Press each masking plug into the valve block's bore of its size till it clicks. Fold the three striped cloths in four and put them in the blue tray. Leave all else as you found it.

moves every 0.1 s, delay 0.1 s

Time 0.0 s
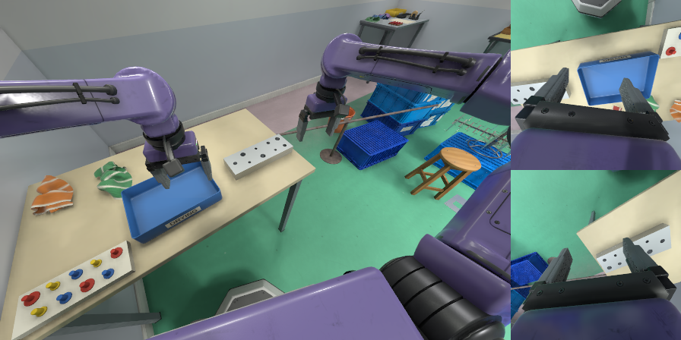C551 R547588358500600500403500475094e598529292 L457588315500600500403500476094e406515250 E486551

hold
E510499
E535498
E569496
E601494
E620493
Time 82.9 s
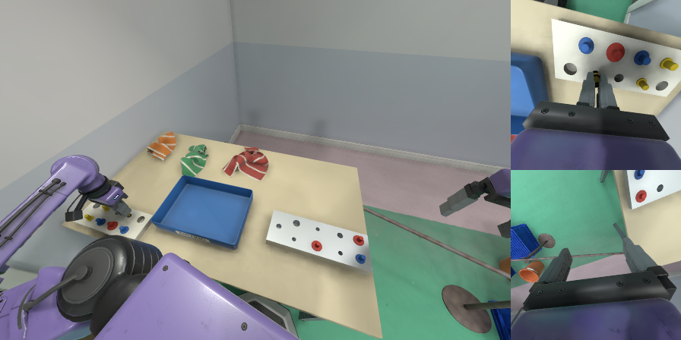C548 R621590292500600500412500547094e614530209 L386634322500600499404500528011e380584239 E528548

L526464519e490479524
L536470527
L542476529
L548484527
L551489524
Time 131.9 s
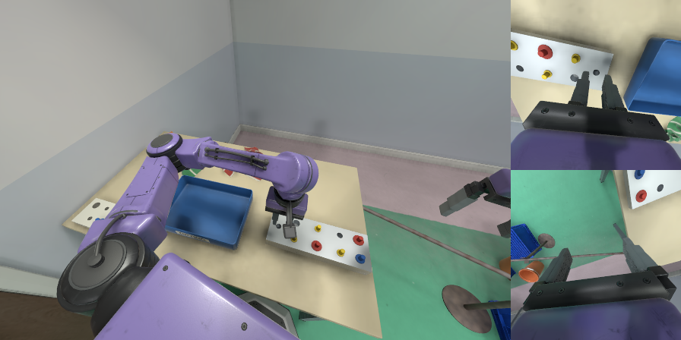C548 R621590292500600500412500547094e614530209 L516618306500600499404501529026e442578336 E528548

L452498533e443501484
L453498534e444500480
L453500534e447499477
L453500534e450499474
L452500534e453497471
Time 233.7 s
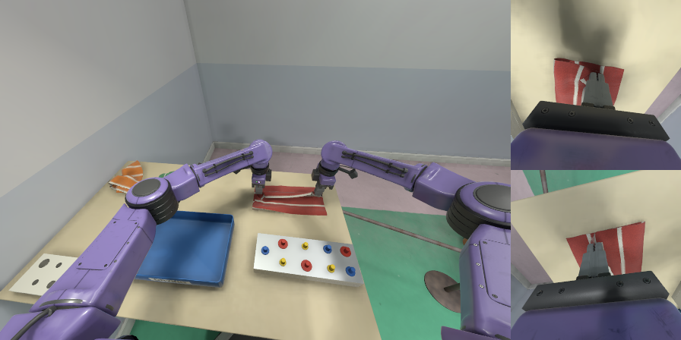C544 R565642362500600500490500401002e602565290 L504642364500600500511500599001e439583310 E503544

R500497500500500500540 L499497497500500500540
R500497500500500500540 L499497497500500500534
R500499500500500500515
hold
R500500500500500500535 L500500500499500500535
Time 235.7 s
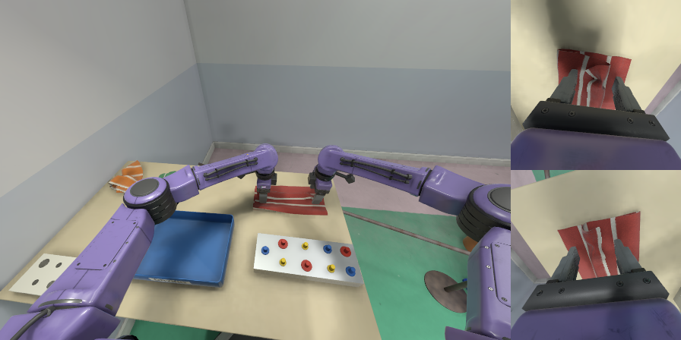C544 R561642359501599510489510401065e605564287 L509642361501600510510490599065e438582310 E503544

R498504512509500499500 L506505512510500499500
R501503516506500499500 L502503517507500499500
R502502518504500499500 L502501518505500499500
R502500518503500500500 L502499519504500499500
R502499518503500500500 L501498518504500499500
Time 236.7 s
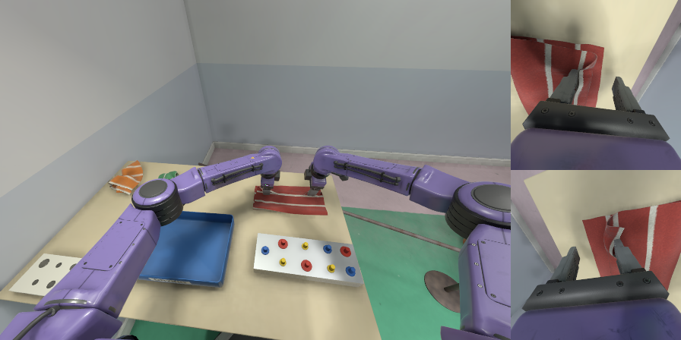C544 R560644373503596527490527404065e602565290 L513643375503595531510469595065e442584310 E503544

R501499518504500500500 L502498518506500499500e506501499
R502499516504500500500 L502498516505500499500
R501499514503500500500 L501498514505500500500
R501498511503500500500 L501498511504500500500
R501498508 L501499508503500500500
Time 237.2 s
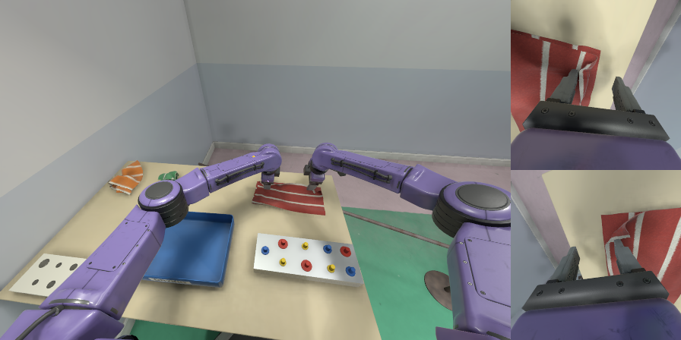C544 R561643380504595532490532406065e599567293 L514643382504592538510462592065e445584309 E503544

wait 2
L500500500
hold
R500500500
hold
R499500499
R498500498
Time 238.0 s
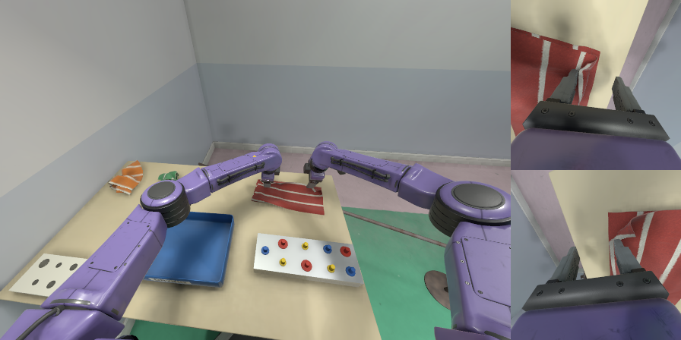C544 R561643383503594534490534406065e598568293 L514643384504591540510459591065e447584309 E503544

R497500496 L499499500501500500500
R497500494
R497500492 L499499502502500499500
R498499491 L498498504503500499500
R501499491 L497497506505500499500
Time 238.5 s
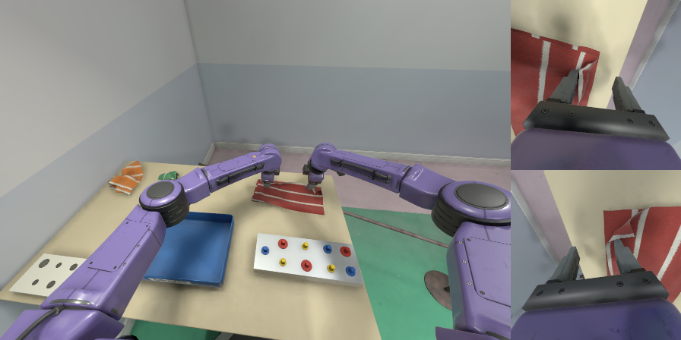C544 R560643381503594534490534406065e599567292 L514642384504591541510458590065e446584309 E503544

R507499494 L497494506505500500500
R511500497 L497492507505500500500
R513499500 L497492508504500500500
R513499501 L497494509504500500500
R513498503 L497495509504500499500
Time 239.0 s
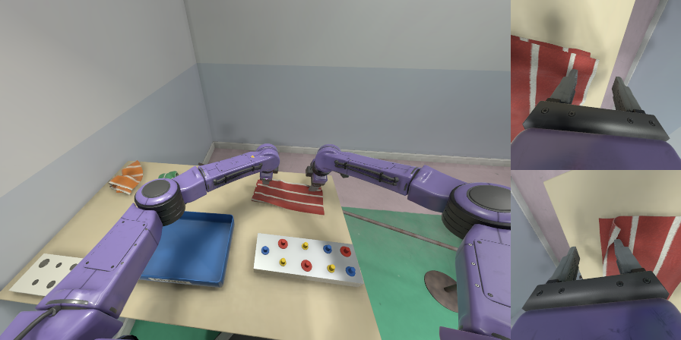C544 R563643378503594534490534406065e602566290 L512640388505588548509452587065e444583310 E503544

R513499504 L497496509505500499500
R513499505 L496497510505500499500e496502500
R513499505 L497498510505500500500e498505499
R512500505 L497499510504500500500e499503499
R512500505 L498499510504500500500e500501499
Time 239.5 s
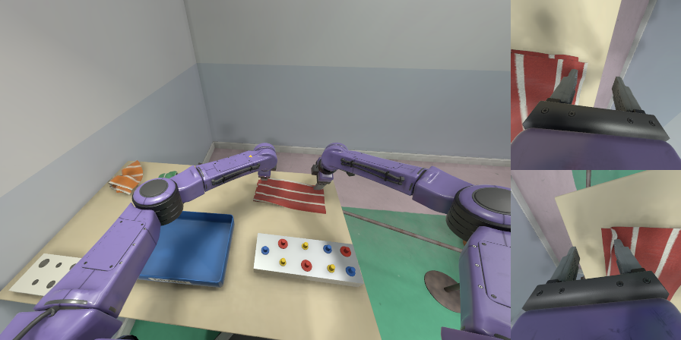C544 R569642380503594534490534406065e603566289 L511638392506584554509446584065e442583310 E503544

R512501505 L498501510504500499500
R512500506 L497501511505500499500
R511501505 L498501510504500499500
R508501504 L498501508503500500500
R506501503 L499501505502500500500
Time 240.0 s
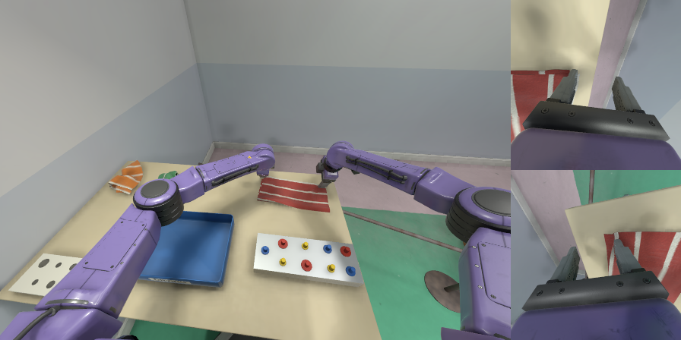C544 R574642382503594534490534406065e604568289 L510638397507580559508440580065e443584310 E503544

R504500502 L499501503502500500500
L499501502
R501500501
hold
hold
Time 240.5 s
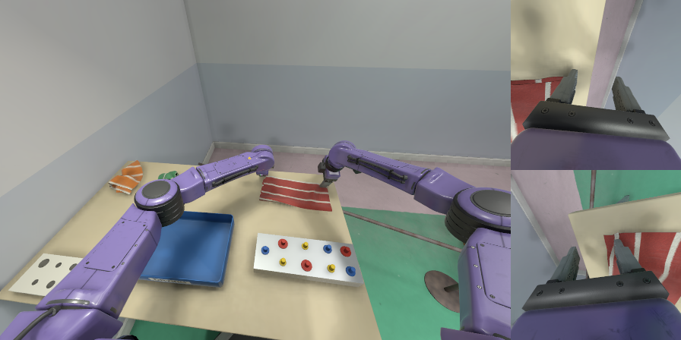C544 R576642383503594534490534406065e604568289 L509639398507579561508438578065e443584310 E503544

hold
R501498502
R503496505
R504494509501500500500
R504494511502500500500
R504493513503500499500e496503503
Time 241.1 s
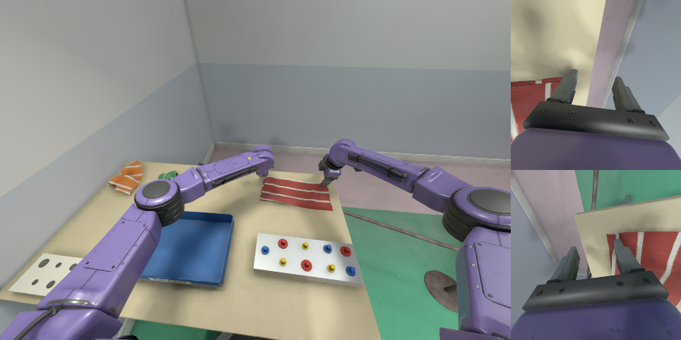C544 R577641386503594534490534407065e603568290 L509639398507579561508438578065e443584310 E503544

R504493514503500499500e495505504
R503492514
R502491514
R501493509
hold
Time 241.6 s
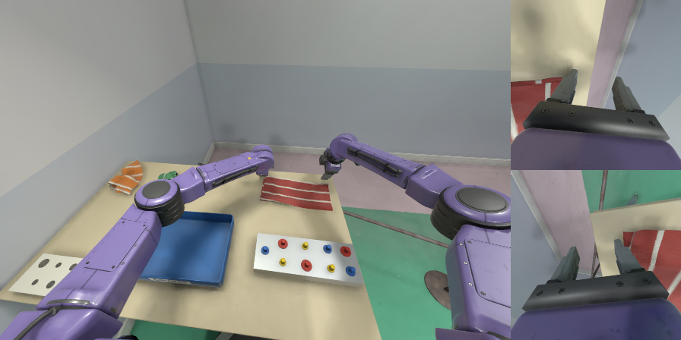C544 R579638392504593537490537408065e600569292 L509639398507579561508438578065e443584310 E503544

hold
hold
R499496498499502501500 L498494496498500500500
R497492495498505502500 L495488493496500500497
R495487491497508503500 L492479488494500501500
R493483487495511504497 L489473483491500501500e485488501
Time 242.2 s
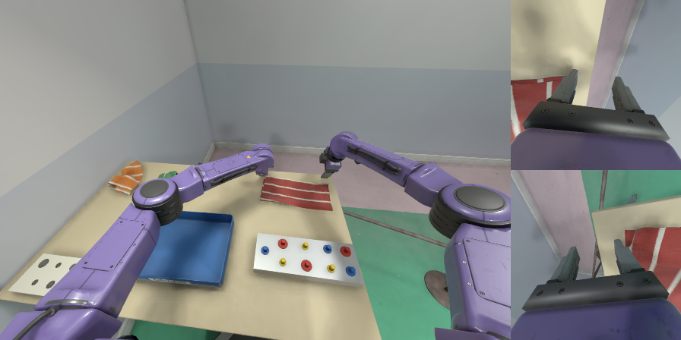C544 R578636391504593536488536408065e599569292 L509637397507580560508440580062e442583310 E503544

R491480483493514505500 L483467477488500502500e481486501
R489478482492516506500 L478464474485499501500
R487480482492517506500 L474469473486495500500
R486482483492518506497 L472477474488491499497
R487485484493519505500 L470484475491486498497
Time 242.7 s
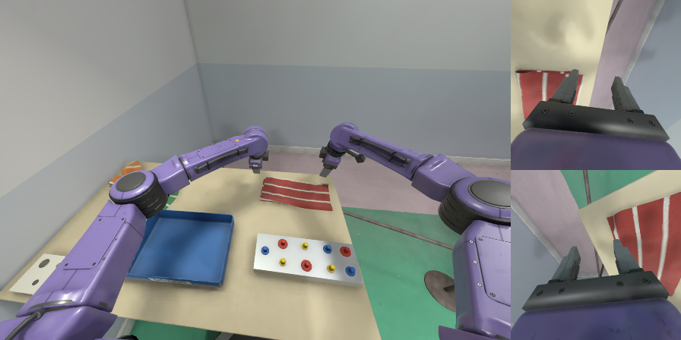C544 R574628385503597526465525410062e599563292 L501623388505589545507455589062e433576310 E503544

R487488485495519504500e498491499 L468486477493484497500
R487489486497520503500 L467488477493482497500
R486489487497520502500 L466488478493482497500e471492492
R486489487497520502500 L465489478493482497500e471492491
R486490487497520502497 L463490479493482497500e471492490
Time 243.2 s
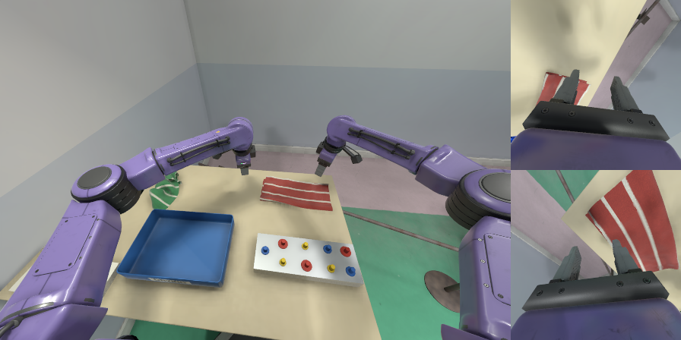C544 R568622378504598518438516424059e598557291 L487617377499594535484466592059e420570308 E503544

R485491488497520502500 L462490479493482497500e470491488
R485491488497520503500 L461491480493482497500
R485492488497520503500 L459492480493482497500
R484491488497520503500 L458493481493482497500
R484493489497520502500 L456493481494482497500e469494481
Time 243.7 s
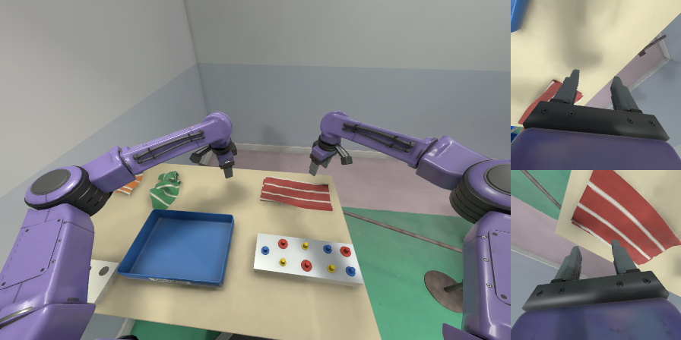C544 R562618372505599512416510446056e595552291 L469612368496597525457476587059e406567302 E503544

R483493490498520502497 L455493482494482497500e470496480
R483494490498520502500 L453495483493482497500e471498479
R483494491497520503500 L452495484493482497500e472496477
R483495491497520503500 L451496485493482497500e473498476
R482495492497520502500 L449496486494482497500e474499475
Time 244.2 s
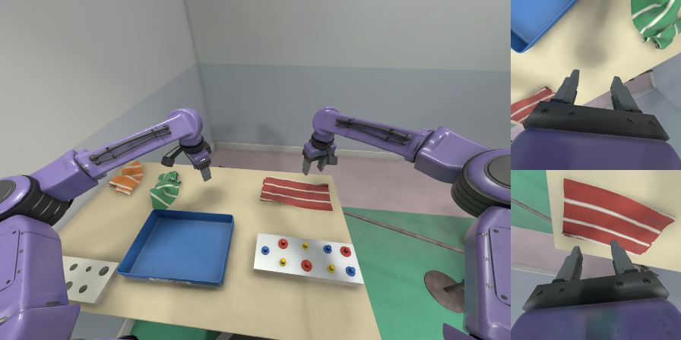C544 R554615368504600507403506475053e591547291 L449609360496599514434487574059e392564293 E503544

R481496493498520502500 L448498486493482497500e476503476
R481497493497520502497 L448498487494482497500
R483498495498518503500 L452499489494484497500
R485498496498516502500 L459499492495487498500
R489499497499512502500 L468499494496490499500
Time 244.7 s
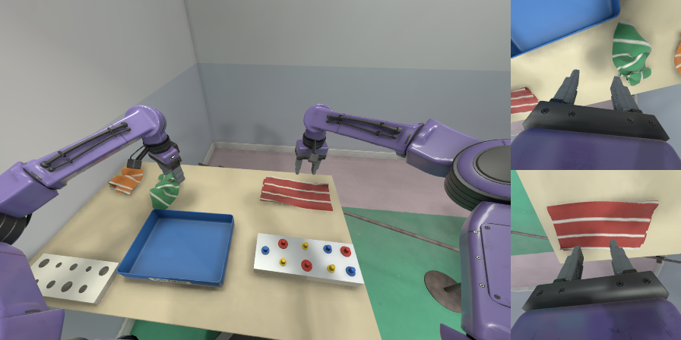C544 R546613364502600502400502507050e586544292 L426608354499600504415497553059e381565282 E503544

R492500498499509501500e497501502 L477499496497493499500
Re500502501 L487500498
L495500499499498500500
hold
hold
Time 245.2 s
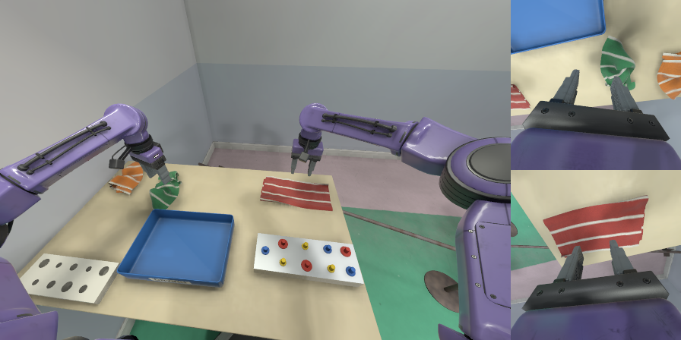C544 R542613364500600500402500519050e584544292 L416608352500600500410500544059e378565278 E503544

R500500499
hold
hold
R501511503
R502523506500500500496
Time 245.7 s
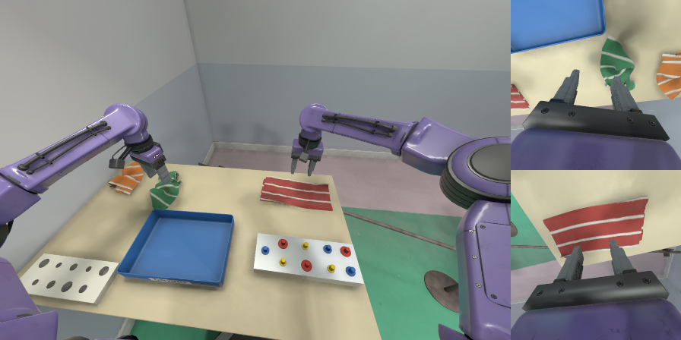C544 R542613364500600500402500519050e584543292 L416608352500600500410500544059e378565278 E503544

R503539508
R504548509
R503555507e497528512
R502556505e498530511
R501549503
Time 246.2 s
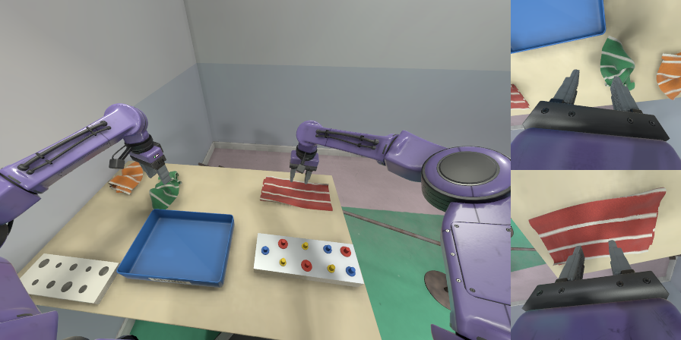C544 R544630367500600500402500519046e582551296 L416608352500600500410500544059e378565278 E503544

R500538501500500500497
R500521500500500500497
R500509499
hold
L500500499
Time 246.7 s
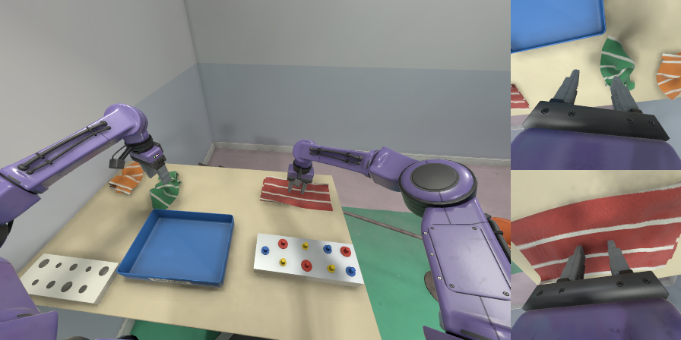C544 R544645367500600499402500519043e581560299 L416608352500600500410500544059e378565278 E503544

hold
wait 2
R500500500
R500502500
R500504500
R500505500
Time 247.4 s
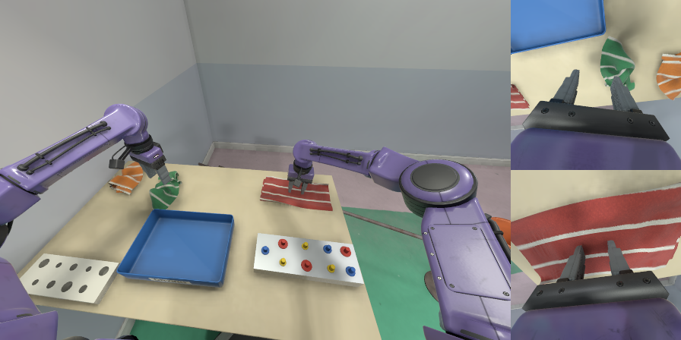C544 R544646367500600500402500519043e581560299 L416608352500600500410500544059e378565278 E503544

R500504500
R500504500
R500504500500500500497
R500504500
R500504500500500500496
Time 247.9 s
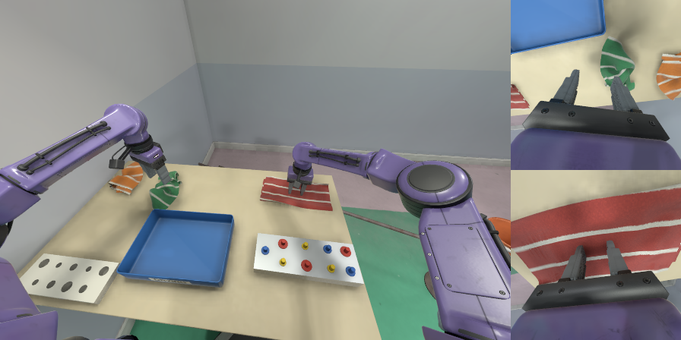C544 R544648367500600500402500519040e581561299 L416608352500600500410500544059e378565278 E503544

R500504500
hold
R501504500500500500500
R501504500500500500496
hold
hold
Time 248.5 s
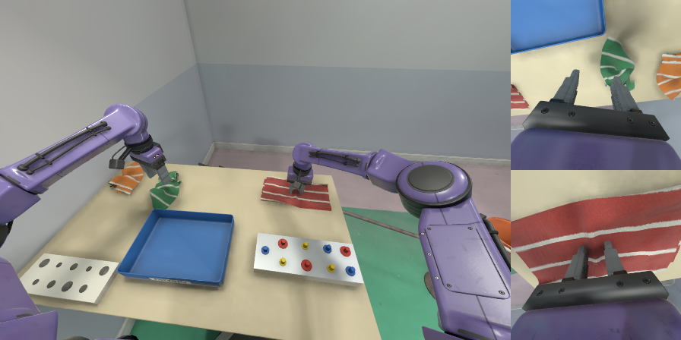C544 R544648368500600500402500519032e581561300 L416608352500600500410500544059e378565278 E503544

hold
R501503500500500500496
hold
R500504500500500500497
hold
R500504500499500500497
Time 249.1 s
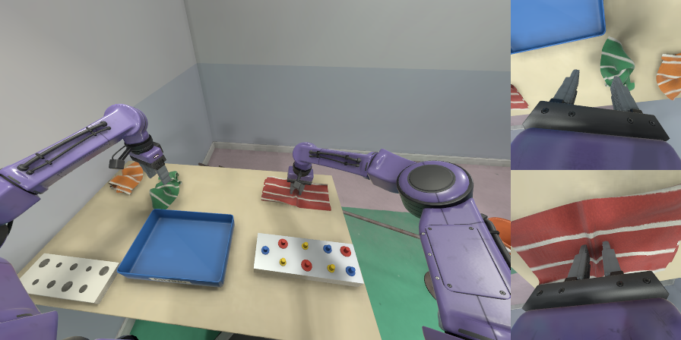C544 R544648368500600500402500519026e581561300 L416608352500600500410500544059e378565278 E503544

hold
hold
hold
R501503500500500500496
hold
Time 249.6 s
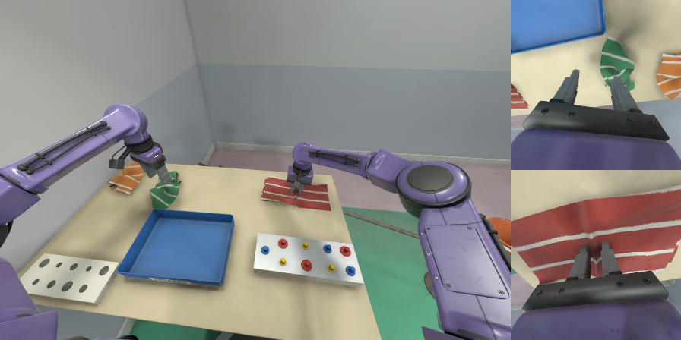C544 R544648368500600500402500519024e581561300 L416608352500600500410500544059e378565278 E503544

R501504500
hold
R501504499500500500496
hold
hold
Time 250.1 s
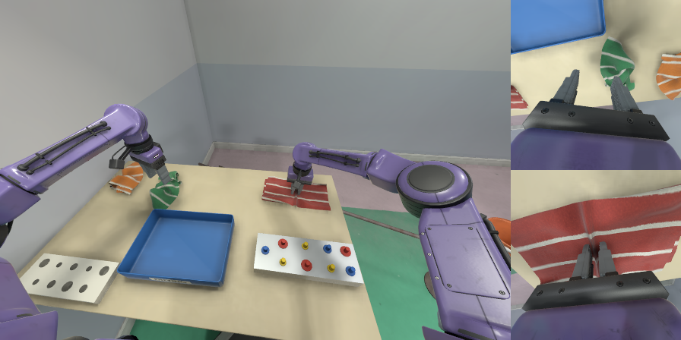C544 R544648368500600500402500519016e581561300 L416608352500600500410500544059e378565278 E503544

hold
R501503500499500500496
hold
R500504500500500500497
hold
R501504500500500500497
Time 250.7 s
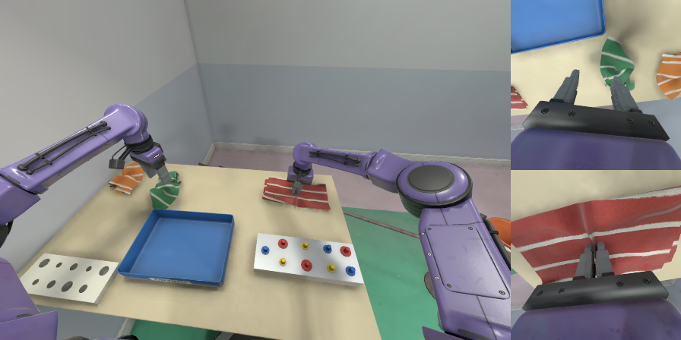C544 R544648368500600500402500519010e581561300 L416608352500600500410500544059e378565278 E503544

hold
hold
hold
R500504500500500500495
hold
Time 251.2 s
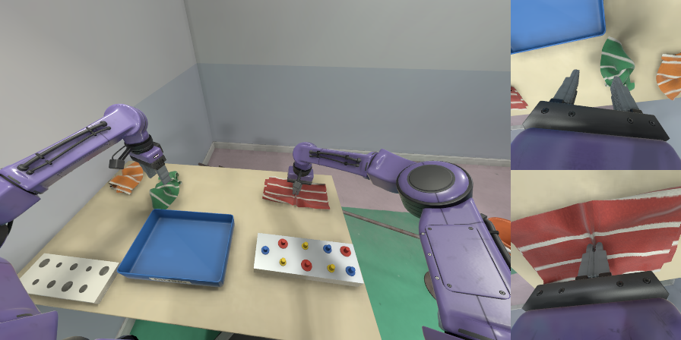C544 R544648368500600500402500519002e581561300 L416608352500600500410500544059e378565278 E503544

hold
R500503500
hold
R500504500
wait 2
R500498500
R500494500
R500487500
R500481499
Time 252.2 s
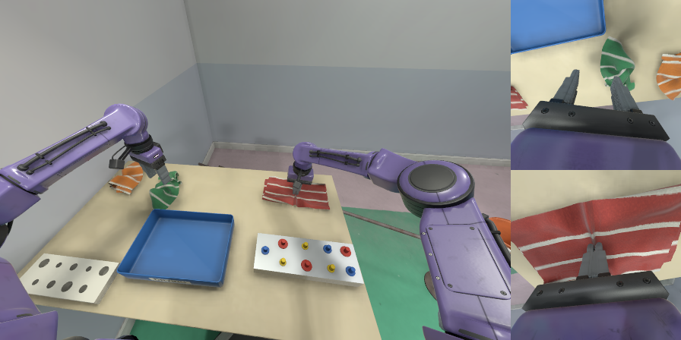C544 R544647368500600500402500519002e581560299 L416608352500600500410500544059e378565278 E503544

R500477499
R500477500499501499500
R500478500
R500478500
R501481500
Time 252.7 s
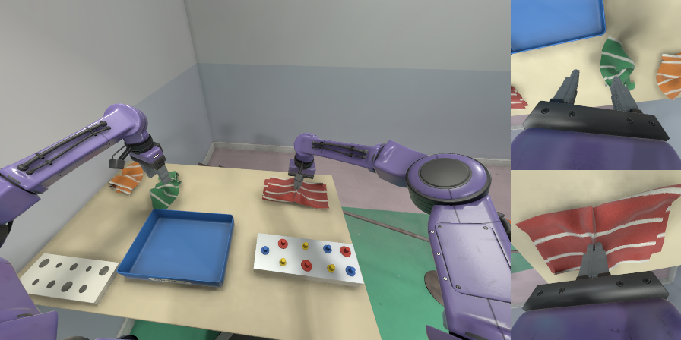C544 R544638368500600500402500520002e581555298 L416608352500600500410500544059e378565278 E503544

R501484500e503496498
R500491500
hold
R500500500
hold
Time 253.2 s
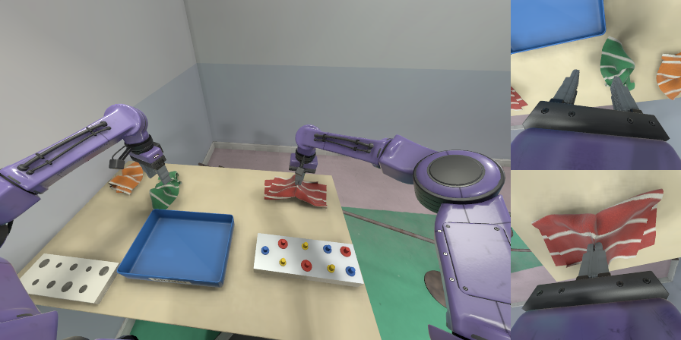C544 R544632368501600499402501520002e582553297 L416608352500600500410500544059e378565278 E503544

hold
R500504500
R500508500
R500514500
R500517500
R500519499
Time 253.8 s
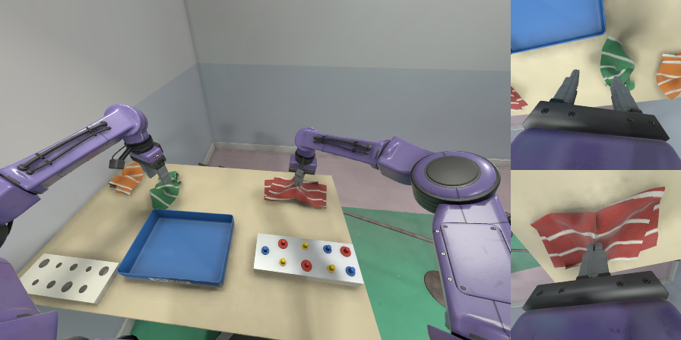C544 R544634368501600499402501520002e581554297 L416608352500600500410500544059e378565278 E503544

R500519499501499501500
R500520499
R501519500
R500516500
R500513500
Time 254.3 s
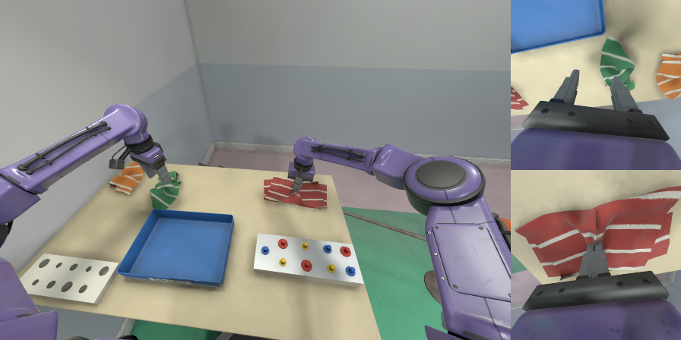C544 R544643367500600500402500519002e581558299 L416608352500600500410500544059e378565278 E503544

hold
R500503500
hold
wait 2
R500501500
R500503500
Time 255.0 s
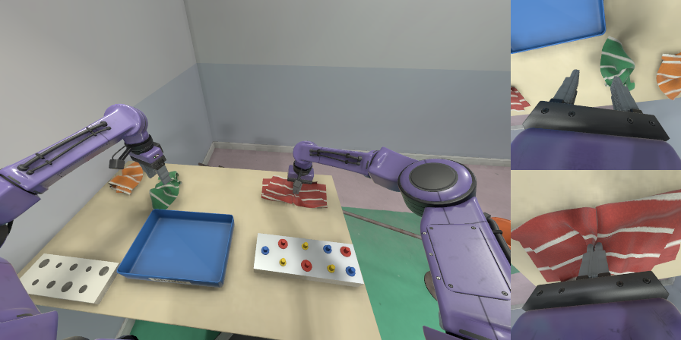C544 R544646367500600500402500519002e581559299 L416608352500600500410500544059e378565278 E503544

R500504500
R500503500
hold
R500501500500500500510
R500501500500500500507
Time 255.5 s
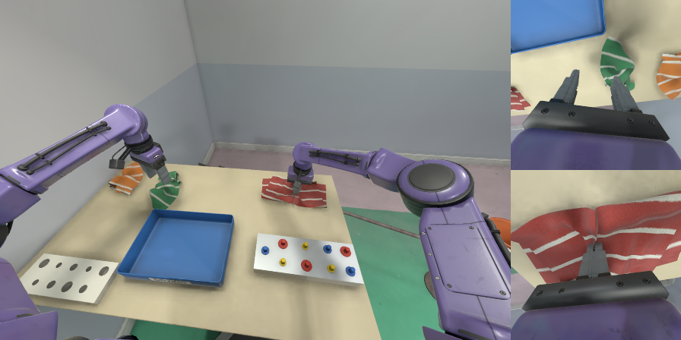C544 R544647367500600500402500519002e581560299 L416608352500600500410500544059e378565278 E503544

hold
hold
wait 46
R500501500500500500507
hold
hold
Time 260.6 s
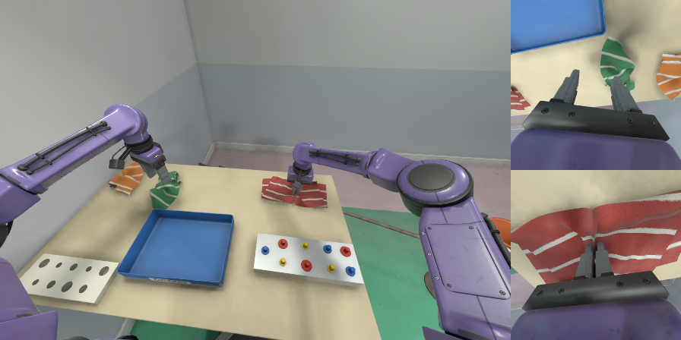C544 R544647368500600500402500519010e580560299 L416608352500600500410500544059e378565278 E503544

hold
R501501500500500500507
hold
R501501500500500500507
hold
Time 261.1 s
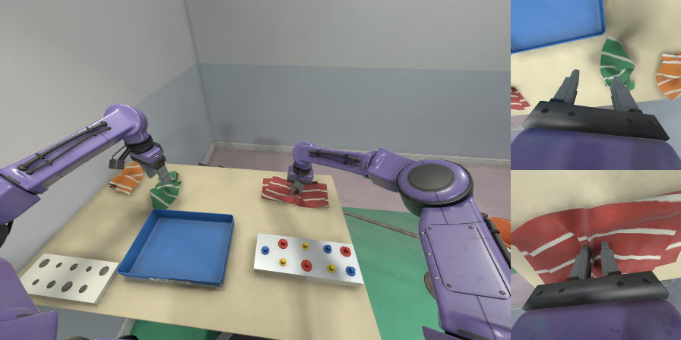C544 R544647368500600500402500519022e580560299 L416608352500600500410500544059e378565278 E503544

R500501500500500500507
hold
R500501500500500501507
hold
R501501500500500500507
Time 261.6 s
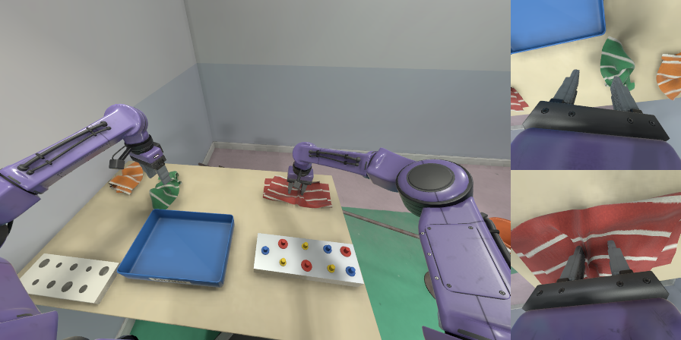C544 R544647368500600500402500519043e580560299 L416608352500600500410500544059e378565278 E503544

R501501500500500500500
R500501500500500500507
hold
R500501500500500500507
hold
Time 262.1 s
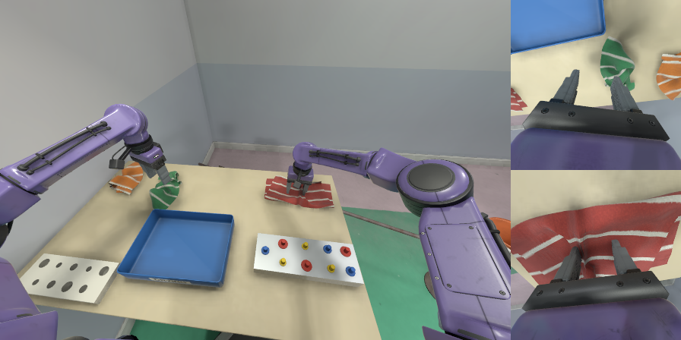C544 R544647367500600500402500519057e580560299 L416608352500600500410500544059e378565278 E503544

R501501500500500500507
hold
hold
hold
R501496500500500501497e504502500
R502492501500501501490
